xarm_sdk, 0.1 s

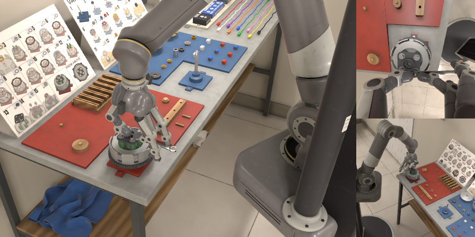R 424 293 117, 6 5 -100, -87 -49 -8, 8, tips 0 -17 159, 30 94 176, 0 14 160, -30 94 176. Base. Camera -366 689 862, 65 -45 -61, -57 -82 1
arm.set_servo_cartesian([424.5, 292.9, 116.8, -175.5, 0.9, -60.2])
arm.set_gripper_position(45)
arm.move_thumb(0.0, -17.3, 159.4)
arm.move_index(30.3, 94.4, 175.7)
arm.move_middle(0.0, 14.1, 160.3)
arm.move_ring(-30.3, 94.0, 176.0)
base.move(0.0, 0.0, 0.0)

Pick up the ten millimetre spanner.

arm.set_servo_cartesian([423.5, 293.0, 114.6, -175.6, 0.9, -60.3])
arm.set_gripper_position(0)
arm.move_thumb(0.0, 3.7, 143.6)
arm.move_index(30.3, 94.0, 175.8)
arm.move_middle(0.0, -17.5, 135.3)
arm.move_ring(-30.3, 94.1, 175.9)
base.move(0.0, 0.1, 0.0)
